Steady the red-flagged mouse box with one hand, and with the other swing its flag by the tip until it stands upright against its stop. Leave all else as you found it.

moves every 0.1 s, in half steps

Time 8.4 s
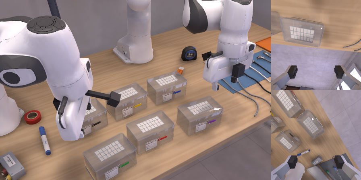C537 R466629387512599511494511401080e341564384 L574647449499599486581509558080e541539553

R500500500500500500470 L500500500500500500460
R504504504498502498500 L494502496502490502460
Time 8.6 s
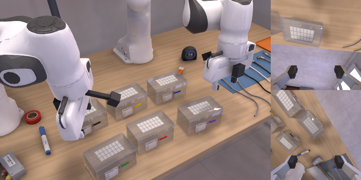C537 R466629387512599510494511401076e341564384 L574647449499599486580509559079e541539553

R511510513496506496500 L486508489506476508460
R519518519492508492500 L477514481509460512460
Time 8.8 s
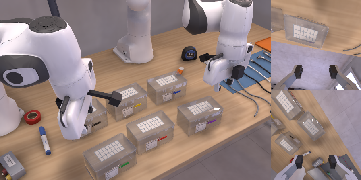C537 R468630389514599508492509401050e342563384 L572648447496599489572510568050e541540552

R525524525490510490500 L473518477513448515460
R527528527491512488500 L467518472515444515460
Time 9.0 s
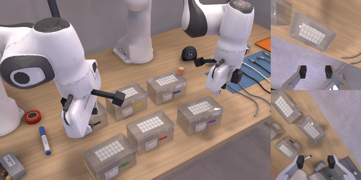C537 R471633392519598504488506401050e343562384 L569650444493599493555510583033e542541548

R529528531489512485500 L469518472517442513460
R527526529489512485500 L467518470519442511500
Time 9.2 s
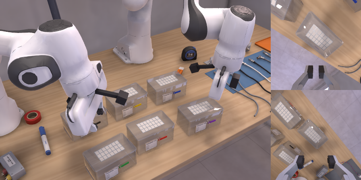C537 R473635394522597500484503401050e346559385 L566651442490599497540507591011e543543544

R529526529491512486500 L467518472519442511500
R529526529491512486500e534486502 L467518472520442509500
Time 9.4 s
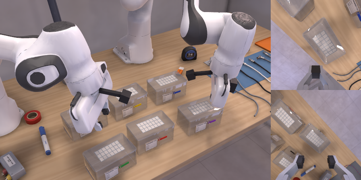C537 R476638397527596495479501402050e350557385 L562654439485599502518501598000e543546539

R529526529491510486500 L469518472522442507500
R527526529491510484500 L467520472522442505500
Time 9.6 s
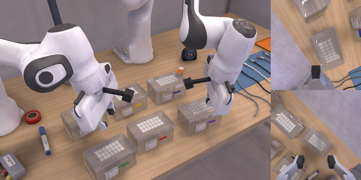C537 R480642401533594489474498403050e354555386 L558656435481598507489491599000e543548535

R527526529493510484500 L469520472524444505500
R527526529493510484500 L467518472526444503500
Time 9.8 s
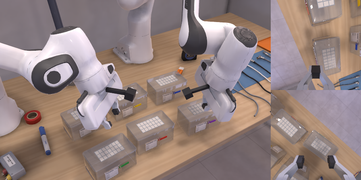C537 R483645404538591485470497405050e359553387 L555658432476596512468481593000e543551530

R529526529493510484500 L467518472526444501500
R529526531493510484500 L467518472526444501500
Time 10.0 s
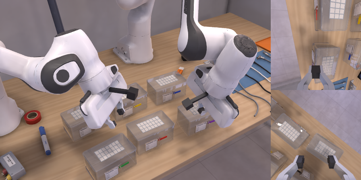C537 R486648408543588481465496406050e365552387 L551660429473595516448471581000e543554526

R527526529493510484500 L469518472528446499500
R527526527493510484500 L467518472530446497500
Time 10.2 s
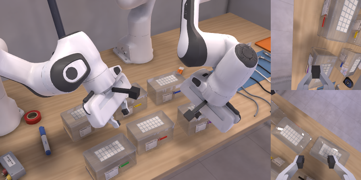C537 R488650410546586477462496408050e370552387 L548662427470593520436465569000e542558521

R529524527493510484500 L465518472530446497500
R529524531493510484500 L469520472532448496500
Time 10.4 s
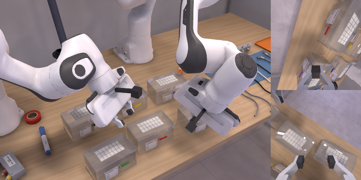C537 R492653414551581472457496410050e375553387 L544664423465590525421457543000e541562516

R527524529493510484500 L469520472532448494500
R527526529495510484500 L467520472534450494500
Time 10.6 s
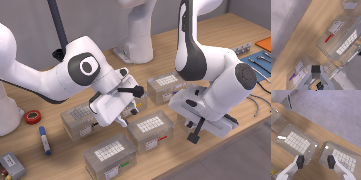C537 R495655416554578469454496411050e381555386 L541666421463588528414456526000e539566512

R527524529495510484500 L469518472534450492500
R525524529493508484500e544528492 L469518474534454492500
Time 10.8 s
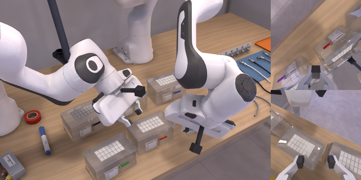C537 R498658420557574465450498413050e386557385 L538668418459585532410456502000e537572507

R523522527495506486500 L471516475532458492500
R519518521497506488500 L477516481526466493500
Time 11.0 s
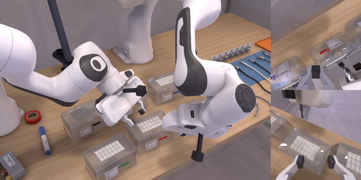C537 R501661423561569461447499415050e391561384 L534670414455582536411461478000e535577503

R513512515496504490500 L483510485520476495500
R508508510498502494500 L490506490512484495500
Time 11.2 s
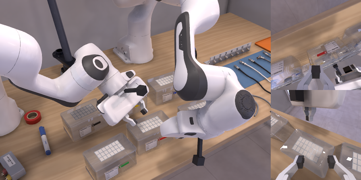C537 R502663425563567460446500416050e394562384 L532671413454580538412465468000e534581501

R504504504498502498500 L492504496506492498500
R502502502 L498500498502498500500
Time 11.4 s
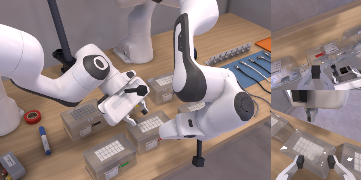C537 R503663425563566459445500416050e395563384 L532671412454580538413466465000e533583500

hold
R500500500
L500500500500500500500
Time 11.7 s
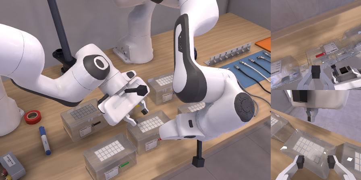C537 R503663425563566459445500416050e395563384 L532671412454580539413466465000e533583500

hold
R500506500 L496512508
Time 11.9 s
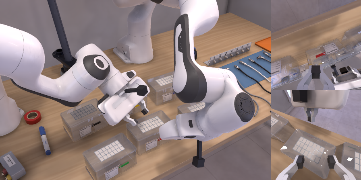C537 R503663425563566459445500416050e395563384 L532672412454580539413466465000e533583500

R496518502 L489530521
R496524502 L487548529
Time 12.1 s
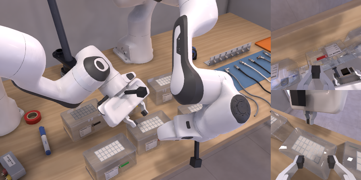C537 R502666425563566459445500416050e396564384 L530676415454580539413466465000e534582501

R498524502 L487556529
R500518500 L489550523
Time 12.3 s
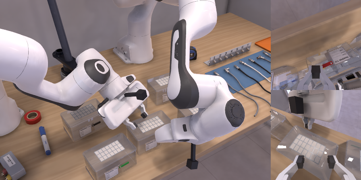C537 R502667425563566459445500416050e397565384 L529681418454580539413466465000e534581501

R500512500 L489538515
R500508500 L492520510
